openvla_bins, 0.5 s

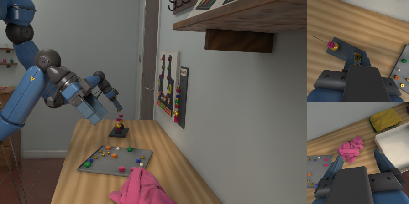R -166 43 908, 67 74 10, -3 16 -99, 94. L -206 37 1797, 51 81 28, 25 17 -95, 21. Camera 515, 5 -99 -16

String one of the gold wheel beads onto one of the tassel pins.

128 128 128 128 128 128 255 126 158 133 128 126 128 95
